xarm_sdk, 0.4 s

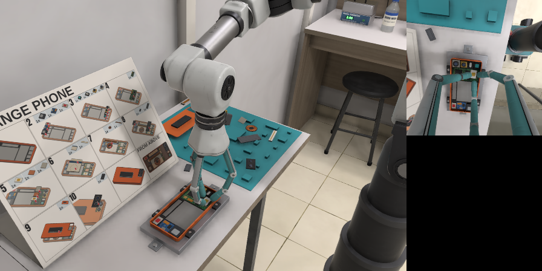R 360 157 40, 0 0 -100, -90 44 0, 16, tips 0 -14 199, 13 7 199, -13 7 199. Base. Camera 50 680 626, 43 -70 -56, -84 -54 3
arm.set_servo_cartesian([360.1, 156.7, 39.7, -179.8, 0.0, -116.2])
arm.set_gripper_position(77)
arm.move_thumb(0.0, -13.9, 199.5)
arm.move_index(12.8, 7.2, 199.4)
arm.move_middle(-12.5, 7.0, 199.2)
base.move(0.0, 0.0, 0.0)

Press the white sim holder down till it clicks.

arm.set_servo_cartesian([360.0, 156.9, 47.5, -179.8, 0.0, -116.2])
arm.move_thumb(0.0, -13.8, 199.6)
arm.move_index(12.0, 7.3, 199.5)
arm.move_middle(-12.2, 7.2, 199.3)
base.move(0.1, 0.0, 0.0)
